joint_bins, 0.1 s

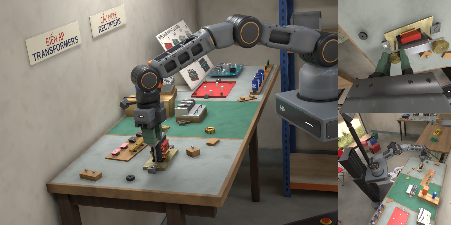R joints -6 63 47 0 69 -130, 680 64 101, 0 0 -100, -69 -72 0, 26. Torso joints 501. Base. Camera 947 1361 644, -23 -91 -33, -95 28 -10

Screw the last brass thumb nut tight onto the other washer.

128 128 128 128 128 167 45 128 128 128 128
